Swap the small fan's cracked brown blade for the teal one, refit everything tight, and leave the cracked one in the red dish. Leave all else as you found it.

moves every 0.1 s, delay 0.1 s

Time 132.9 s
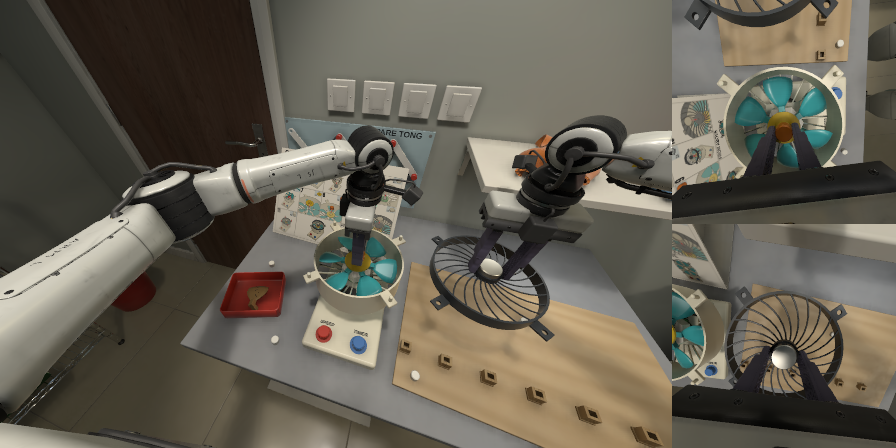C542 R578598320500600500596500471050e620524258 L512607337500600500467500406029e442549312 E510542

L500500500500553500500
L500500500500553500500
L500500500500553500500
L500500500500553500500
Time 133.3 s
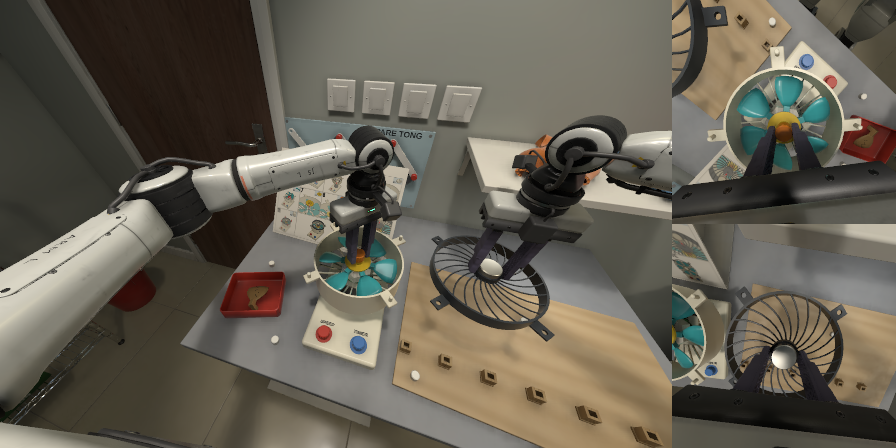C542 R578598320500600500596500471050e620524258 L512607337500600500409500458029e442547313 E510542

L500500500500553500500
L500500500500553500500
L500500500500553500500
L500500500500552500500
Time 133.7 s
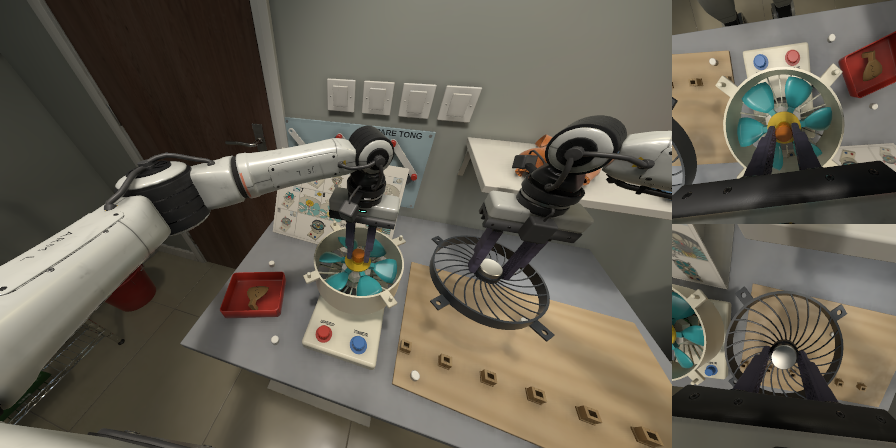C542 R578597320500600500596500471050e620524258 L512607337500600500407500537029e441545313 E510542

L500500500500552500500
L500500500500553500500
L500500500500553500500
L500500500500553500500
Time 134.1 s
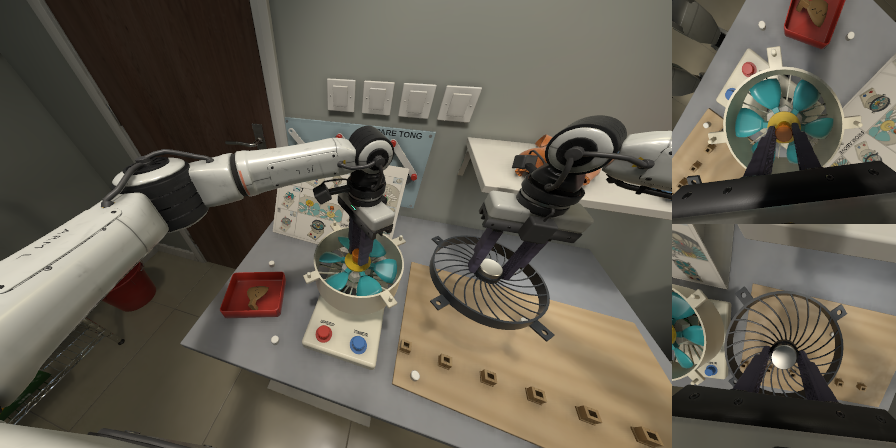C542 R578598320500600500596500471050e620524258 L512607337500600500462500592029e441544313 E510542

L500500500500553500500
L500500500500553500500
L500500500500553500500
L500500500500553500500
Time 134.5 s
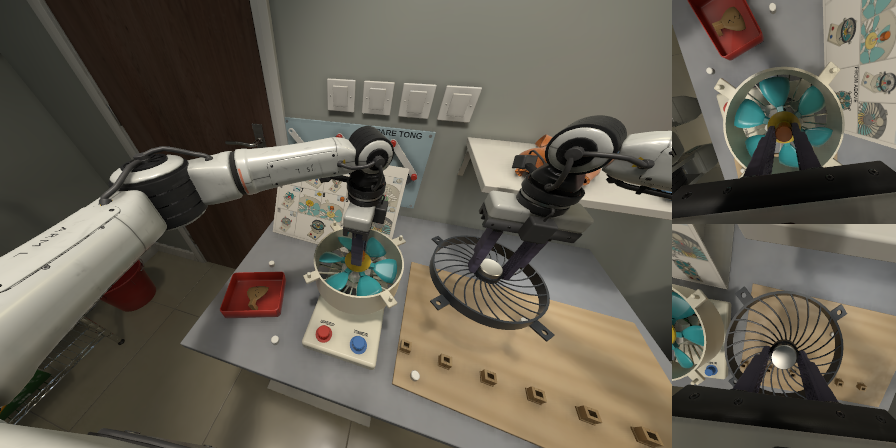C542 R578598320500600500596500471050e620524258 L512607337500600500540500592029e441543313 E510542

L500500500500553500500
L500500500500553500500
L500500500500553500500
L500500500500553500500
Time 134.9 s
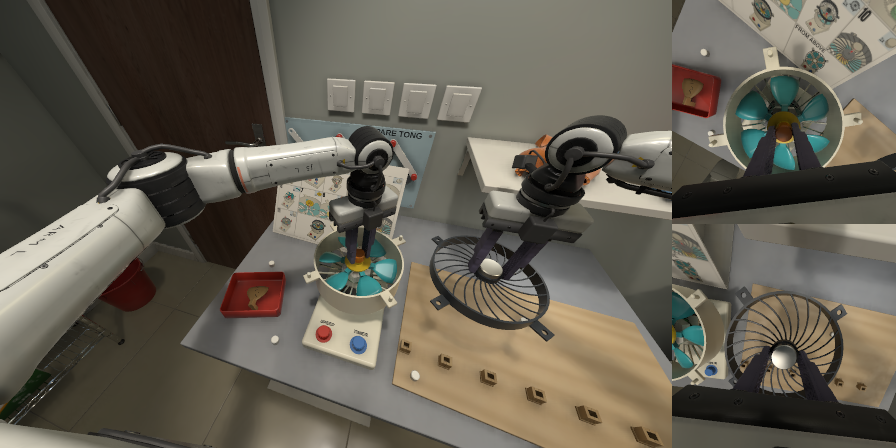C542 R578598320500600500596500471050e620524258 L512607337500600500594500534029e441542313 E510542

L500500500500552500500
L500500500500552500500
L500500500500549500511
L500500500500531500500
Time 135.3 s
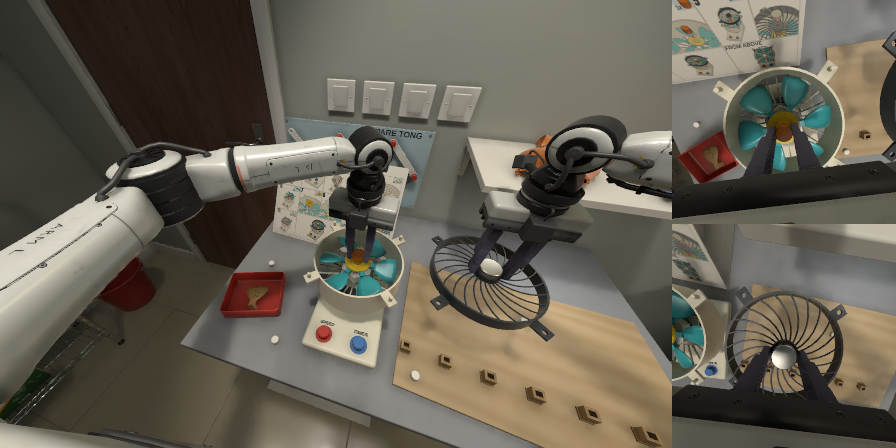C542 R578597320500600500596500471050e620524258 L512607337500600500590500456029e441542313 E510542

L500500500500511500500
hold
L500500500500496500500
L500500500500477500500
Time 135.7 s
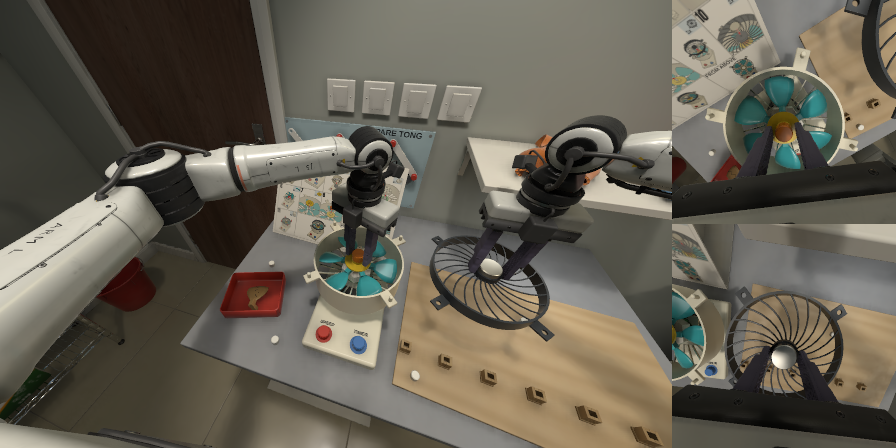C542 R578598320500600500596500471050e620524258 L512607337500600500575500433040e441541313 E510542

L500500500500458500500
L500500500500449500500
L500500499500447500500
L500500499500447500500
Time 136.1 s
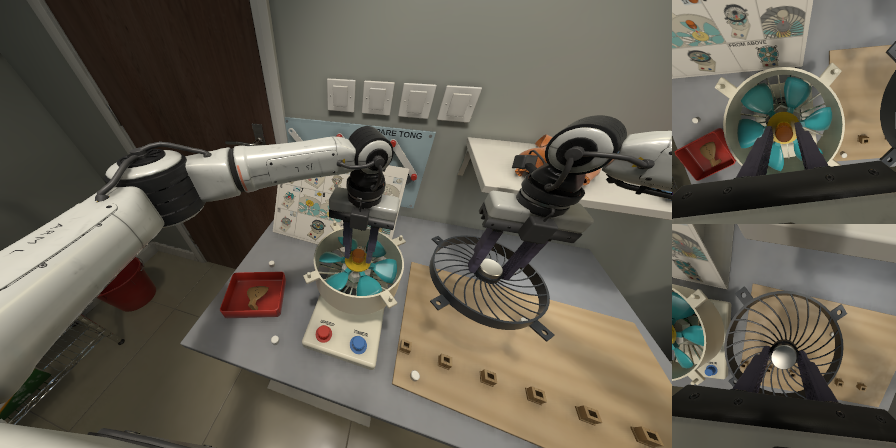C542 R578598320500600500596500471050e620524258 L512607337500600500598500481040e441542313 E510542

L500500500500447500500
L500500500500447500500
L500500500500448500500
L500500500500448500500
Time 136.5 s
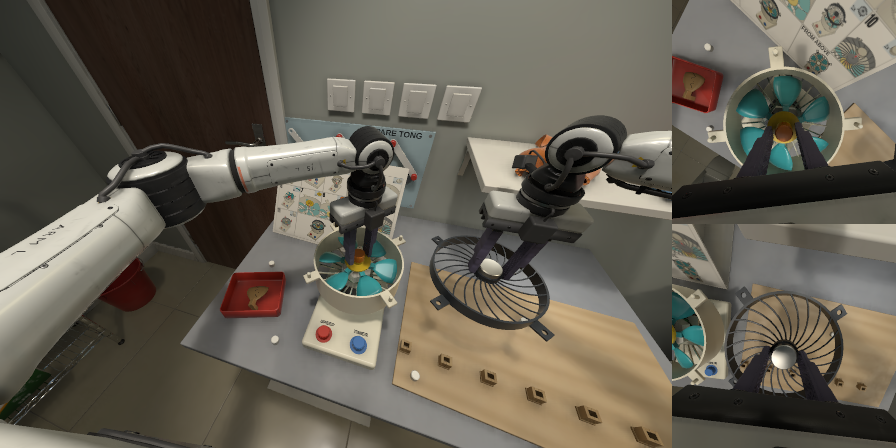C542 R578598320500600500596500471050e620524258 L512607337500600500582500558040e441542313 E510542

L500500500500447499500
L500500500500447499500
L499500501500447500500
L500500500500447500500
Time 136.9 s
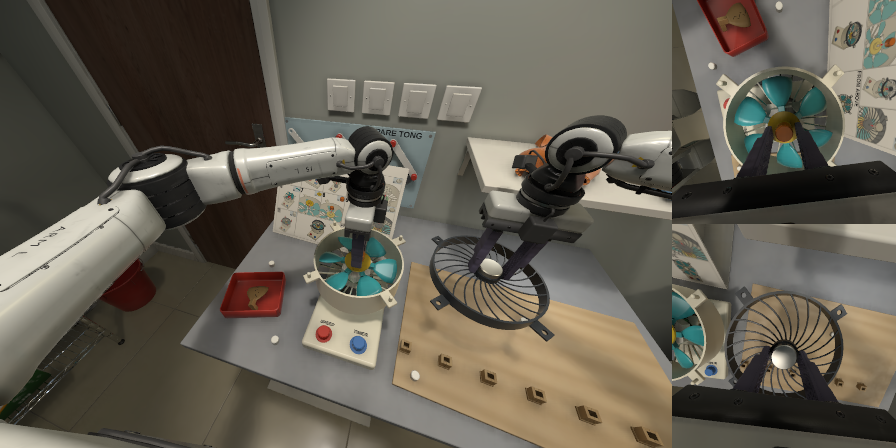C542 R578597320500600500596500471050e620524258 L512607337500600500515500599040e441543313 E510542

L500500500500447500500
L500500500500448500500
L500500500500448500500
L500500499500447500500e500507499
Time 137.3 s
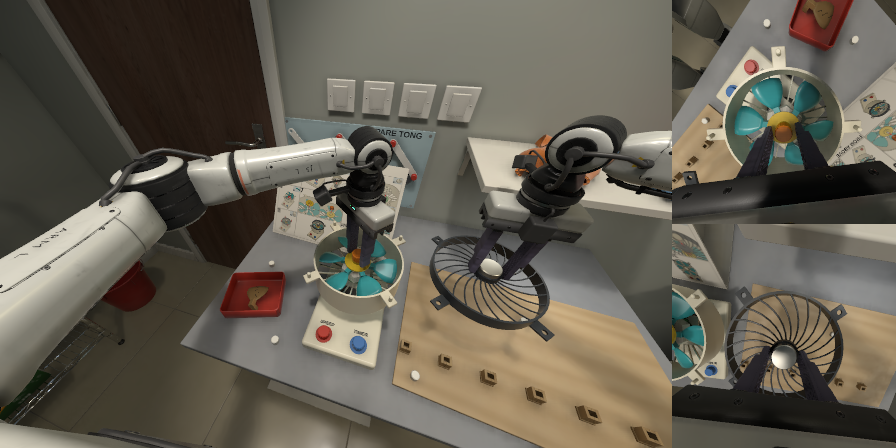C542 R578598320500600500596500471050e620524258 L512607337500600500439500580040e441544313 E510542

L500500500500447500500
L500500500500447500500
L500500500500447500500
L500500500500447500500
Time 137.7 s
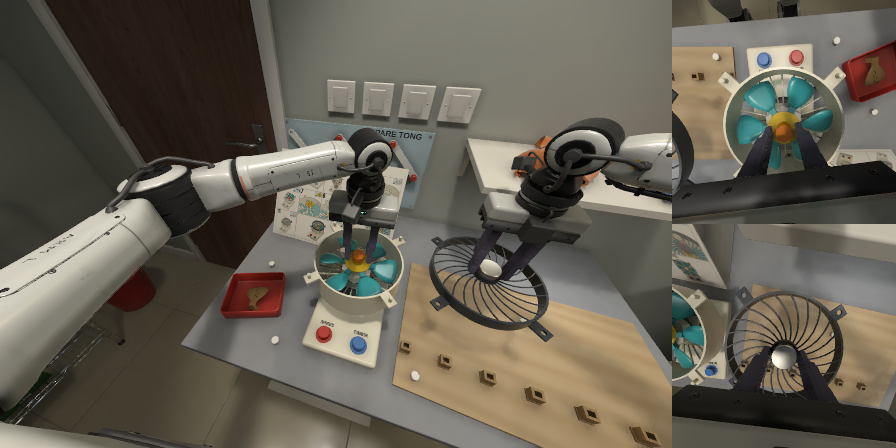C542 R578598320500600500596500471050e620525258 L512608337500600500401500511040e441547313 E510542

L500500500500448500500
L500500500500448500500
L500500500500447500500
L500500500500447500500
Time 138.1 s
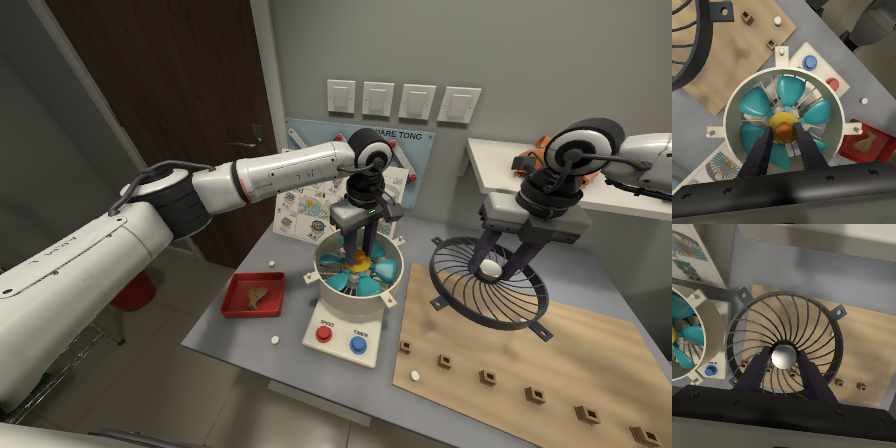C542 R578598320500600500596500471050e620525258 L512608337500600500423500436040e441548313 E510542

L500500499500451500500
L500500499500470500500
L500500500500489500500
hold
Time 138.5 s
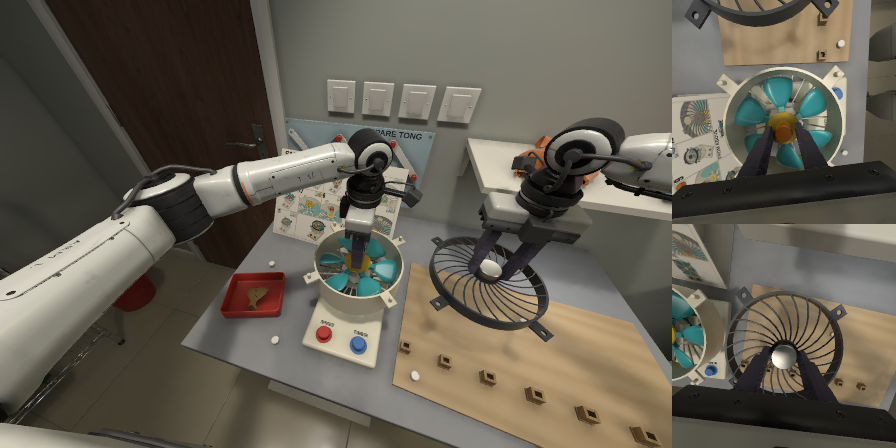C542 R578598320500600500596500471050e620524258 L512608337500600500478500402040e441550312 E510542

L500500500500500500460
hold
hold
hold
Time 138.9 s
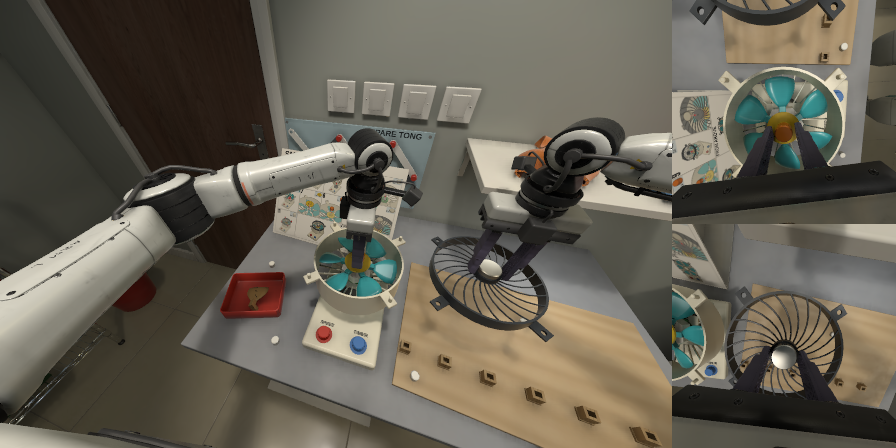C542 R578598320500600500596500471050e620524258 L512608337500600500480501402030e442550312 E510542

hold
hold
L500500500500523500500
L500500500500545500500
L499500500500552500500
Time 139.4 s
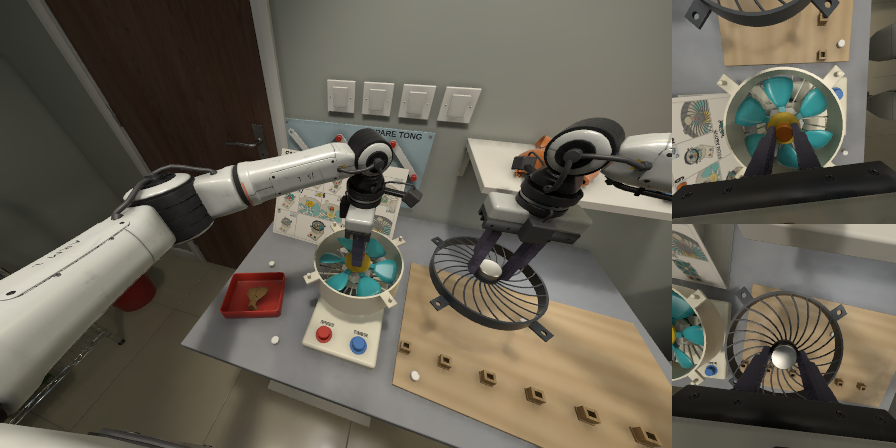C542 R578598320500600500596500471050e620524258 L512608337500600500467501406029e441549312 E510542

L499500500500553501500
L500500500500553501500
L500500500500553500500
L500500500500553501500
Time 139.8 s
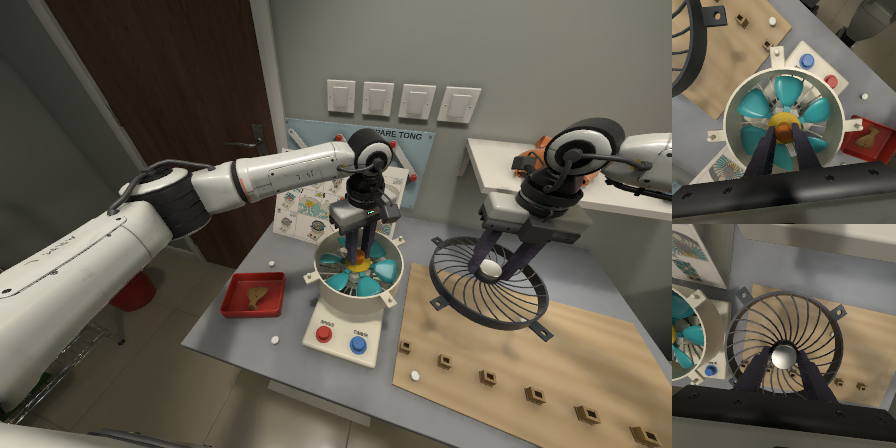C542 R578598320500600500596500471050e620524258 L512608337500600500409501458029e441548313 E510542

L500500500500553501500
L500500500500553500500
L500500500500553500500
L500500500500552500500
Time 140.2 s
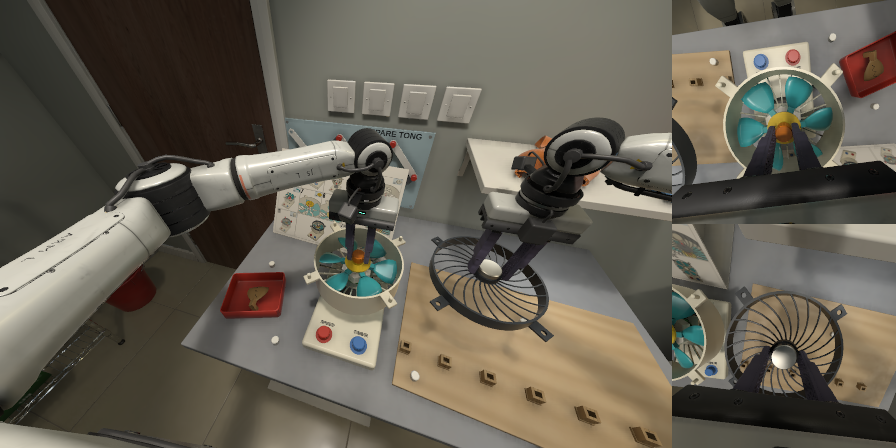C542 R578598320500600500596500471050e620524258 L512608337501600500407501537029e441546313 E510542

L500500500500552500500
L500500500501553500500
L500500500501553500500
L500500500500553500500
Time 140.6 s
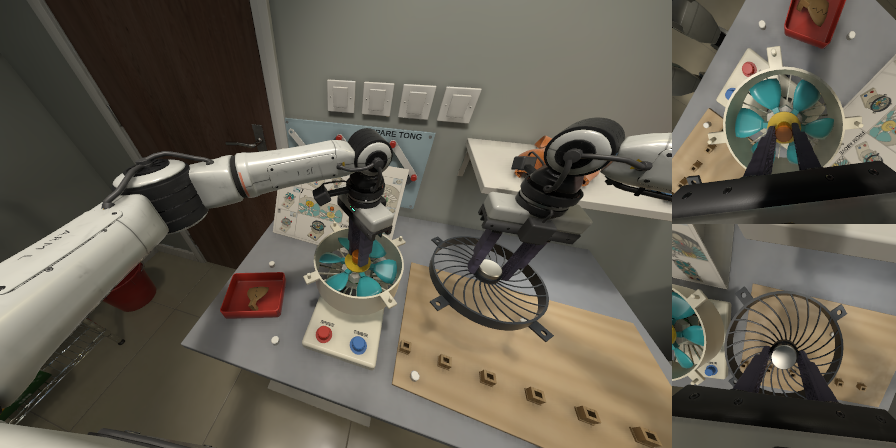C542 R578598320500600500596500471050e620524258 L512608337500600500462500592029e441545313 E510542

L500500500501553500500
L500500500501553500500
L500500500501553500500
L500500500501553500500
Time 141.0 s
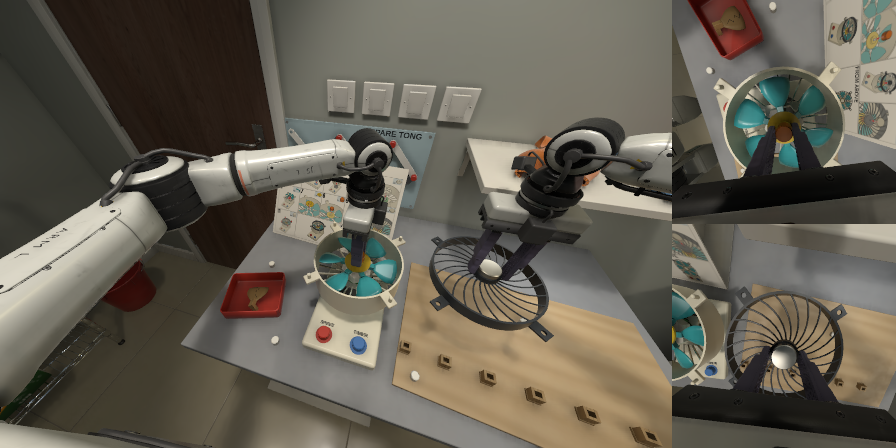C542 R578598320500600500596500471050e620524258 L512608337500600500540500592029e441544313 E510542

L500500500501553500500
L500500500500553500500
L500500500500553500500
L500500500500553500500
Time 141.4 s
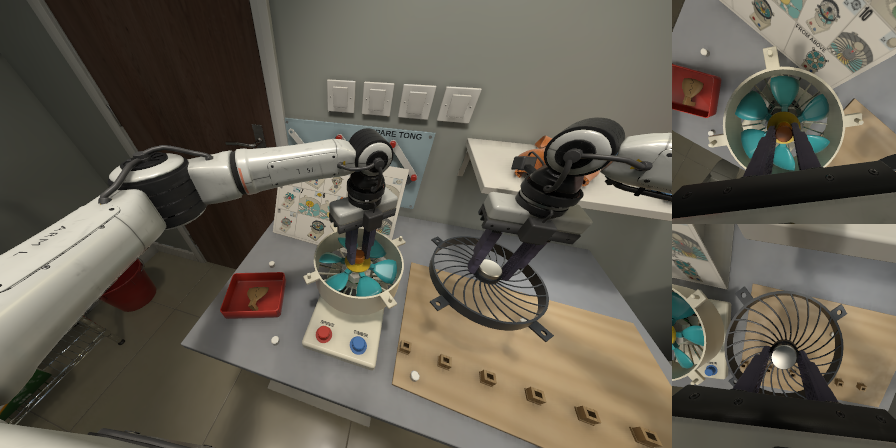C542 R578598320500600500596500471050e620524258 L512608337500600500594500534029e441543313 E510542

L500500500500553500500
L500500500500553500500
L500500500500549500511
L500500500500530500500
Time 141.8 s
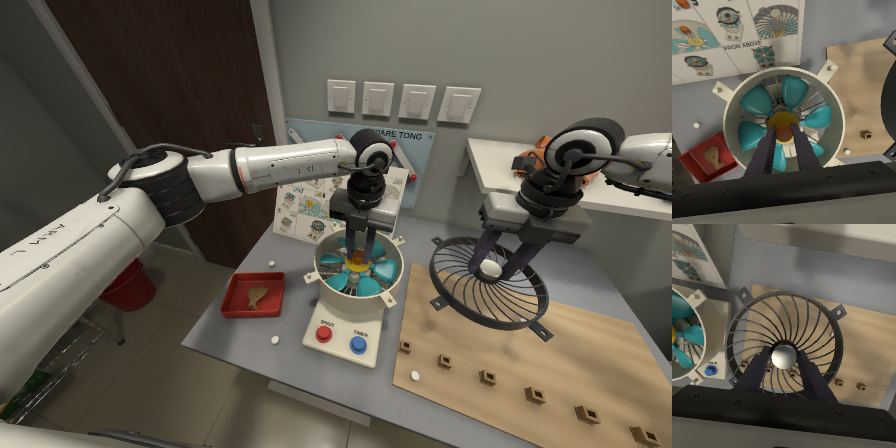C542 R578598320500600500596500471050e620524258 L512608337500600500590500456029e441542313 E510542

L500500500500510500500
hold
L499500500500496500500
L500500500500478500500
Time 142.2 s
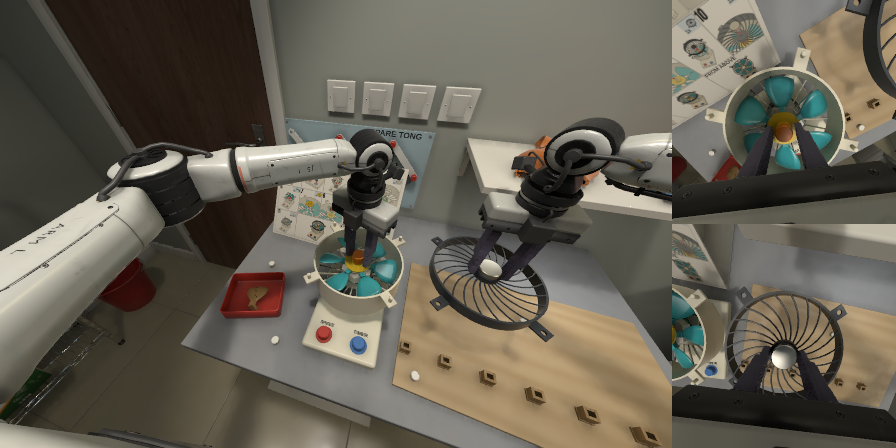C542 R578598320500600500596500471050e620524258 L512608337500600500575500433040e441542313 E510542

L500500500500458500500
L500500500500449500500
L500500500500447500500
L500500500500447500500
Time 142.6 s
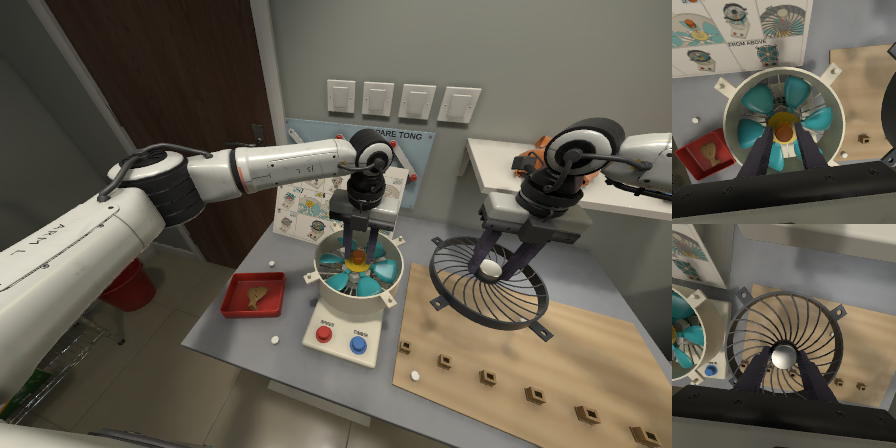C542 R578598320500600500596500471050e620524258 L512608337500600500598500480040e441542313 E510542

L500500499500447500500
L500500500500447500500
L500500500500447500500
L500500500501447500500
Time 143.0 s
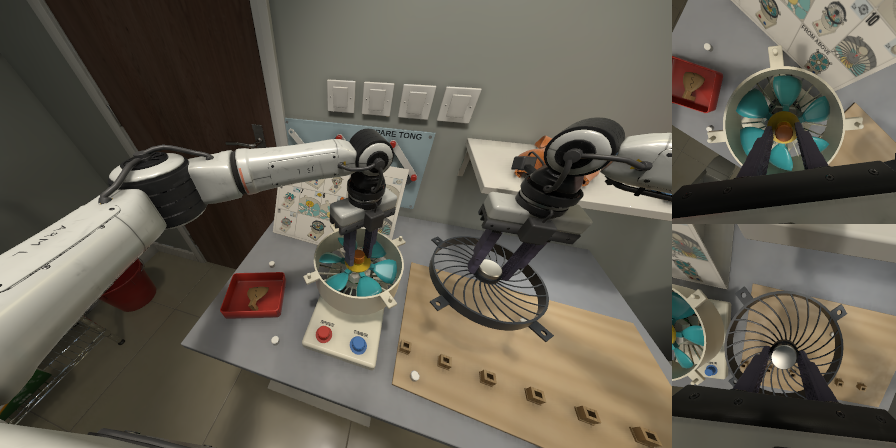C542 R578598320500600500596500471050e620524258 L512608337500600500582500557040e441543313 E510542

L500500500501448500500
L500500500500448499500
L500500500500447499500
L500500500500447500500e501505500
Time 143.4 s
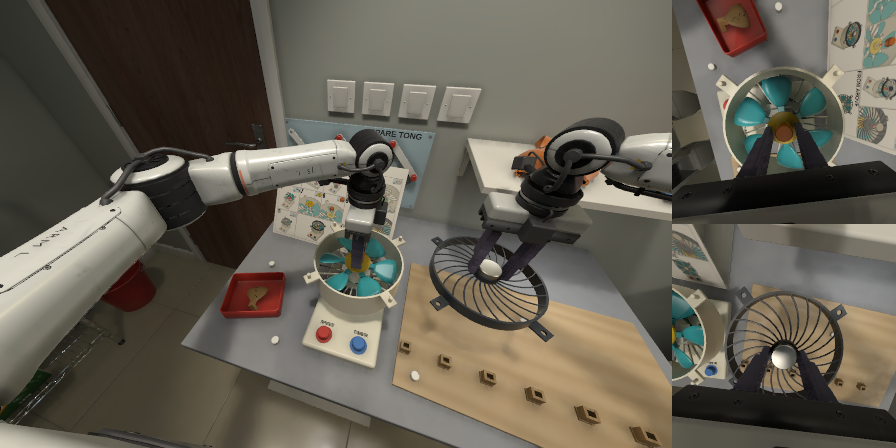C542 R578598320500600500596500471050e620524258 L512608337500600500516500599040e441544313 E510542

L500500500500447500500
L500500500500447500500
L500499500500447500500
L500500500500447500500
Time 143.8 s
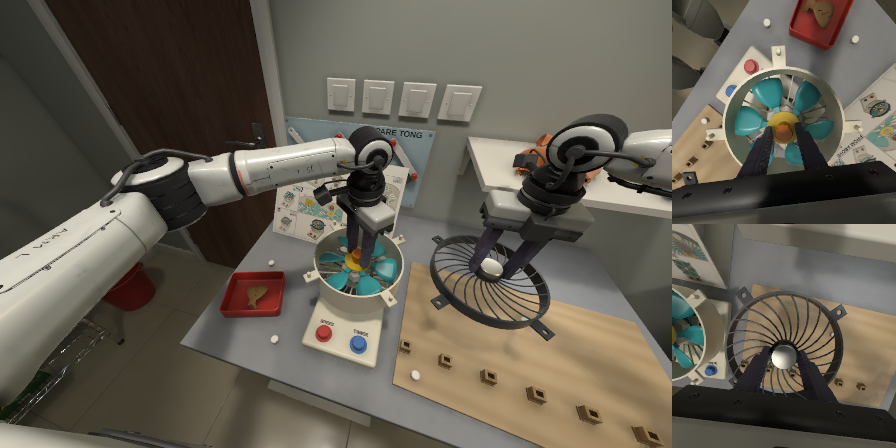C542 R578597320500600500596500471050e620524258 L512607337500600500439500579040e441544313 E510542

L500500500500448500500
L500500500500448500500
L500500500500447500500
L500500500500447500500
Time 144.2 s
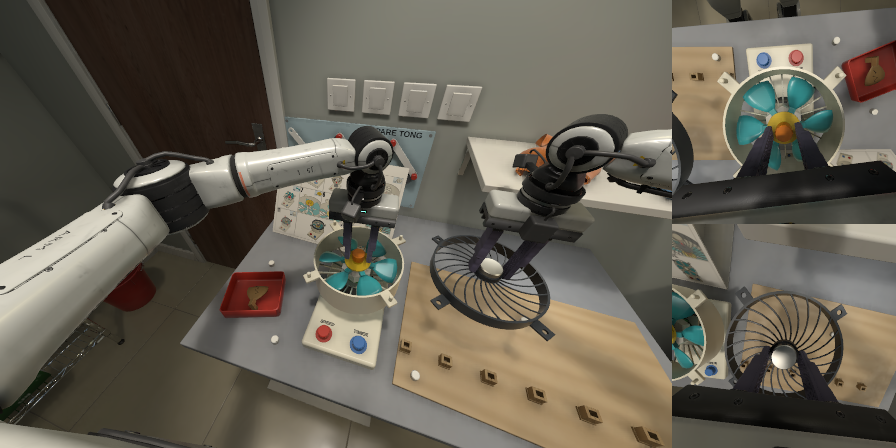C542 R578597320500600500596500471050e620524258 L512607337500600500401500512040e441545313 E510542

L500500500500447500500
L500500500500447500500
L500500499500447500500
L499500499500448500500
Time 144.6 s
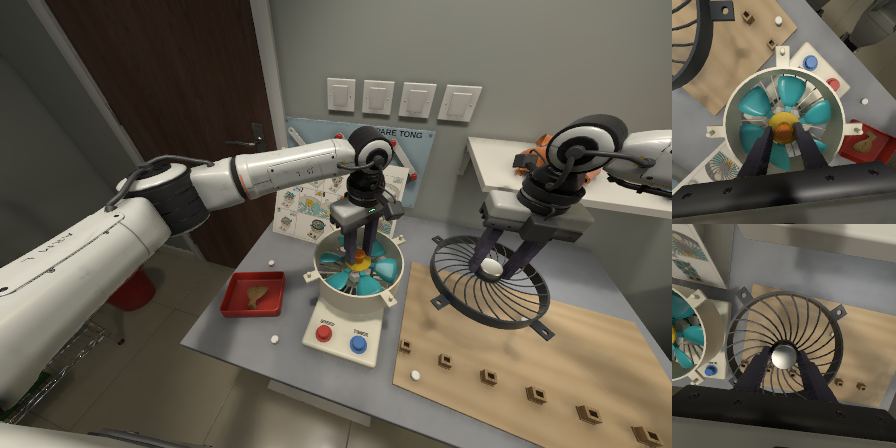C542 R578597320500600500596500471050e620524258 L512607337500600500423500436040e441546313 E510542

L499500500500451500500e501507499
L500500500500469500500
hold
hold
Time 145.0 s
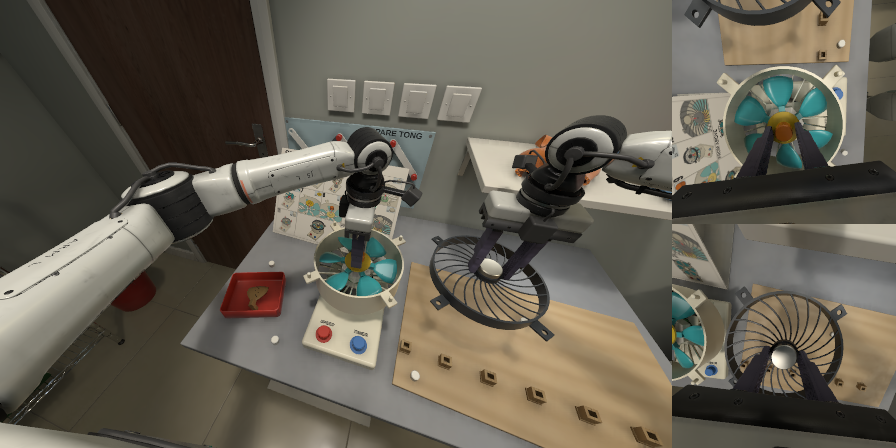C542 R578598320500600500596500471050e620524258 L512607337500600500479500402040e441549312 E510542

L500500500500500500460
hold
hold
hold
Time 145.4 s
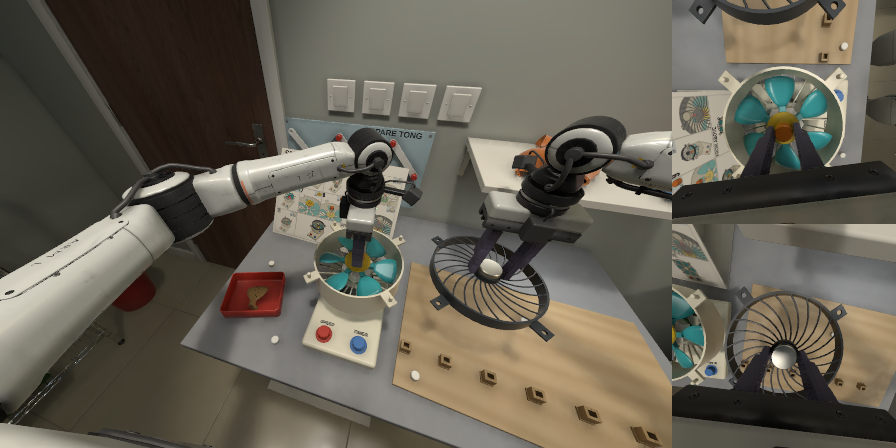C542 R578598320500600500596500471050e620524258 L512607337500600500480500402029e441549312 E510542

hold
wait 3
L500500500500523500500
L500500500500545500500
L500500500500552500500
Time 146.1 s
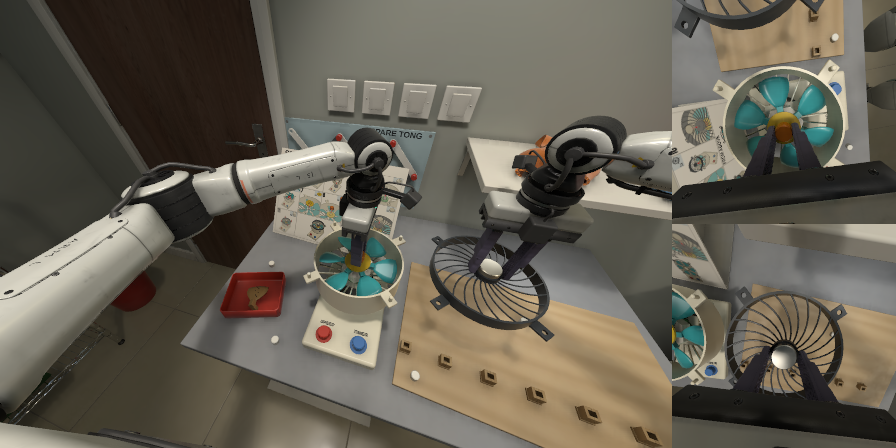C542 R578598320500600500596500471050e620524258 L512608337500600500457500409029e441549312 E510542

L500500500500553500500
L500500500500553501500
L500500500500553501500
L500500500500553500500
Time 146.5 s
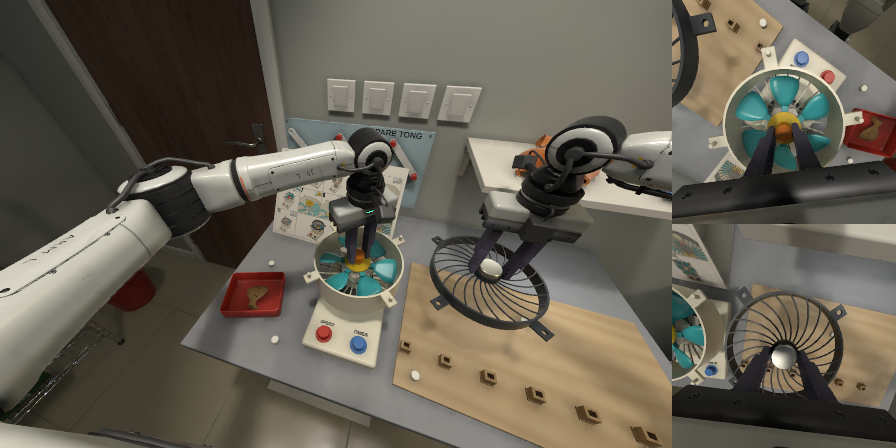C542 R578598320500600500596500471050e620524258 L512608337500600500405500468029e441547313 E510542

L500500500500553500500
L500500500500553500500
L500500500500552500500
L500500500500552500500
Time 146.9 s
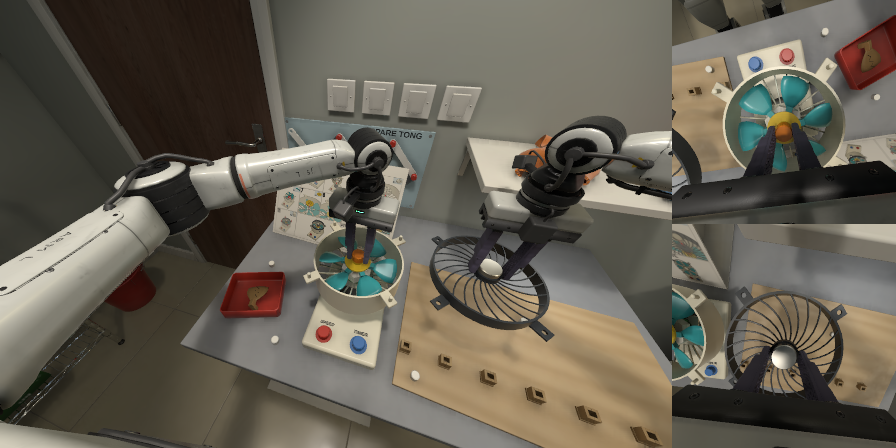C542 R578598320500600500596500471050e620524258 L512608337500600500411500546029e441546313 E510542

L499500500500553500500
L499500500501553500500
L499500500501553500500
L499500500500553500500
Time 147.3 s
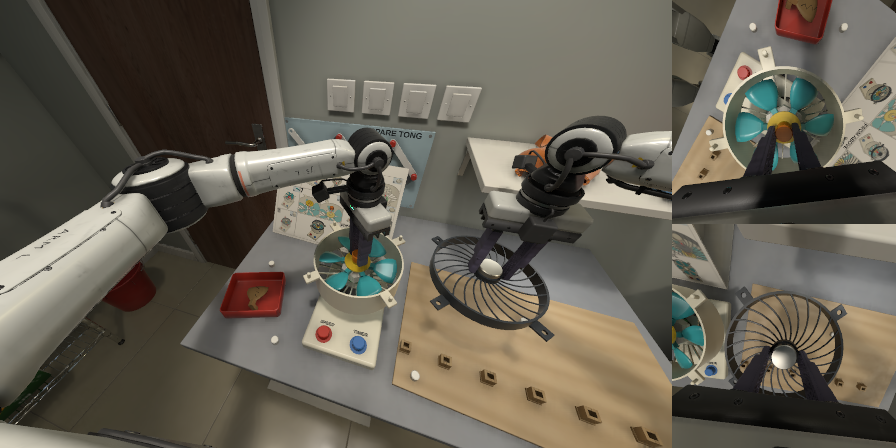C542 R578598320500600500596500471050e619524258 L512608337500600500471500596029e441544313 E510542

L499500500500553500500
L499500500501553500500
L499500500501553500500
L499500500501553500500
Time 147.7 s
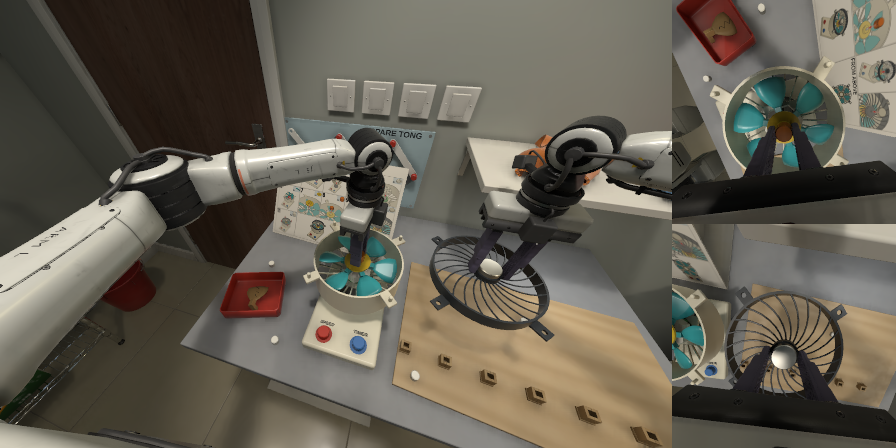C542 R578598320500600500596500471050e619524258 L512608337500600500549500587029e441543313 E510542

L499500500501553500500
L499500500501553500500
L500500500500553500500
L500499500500553500500
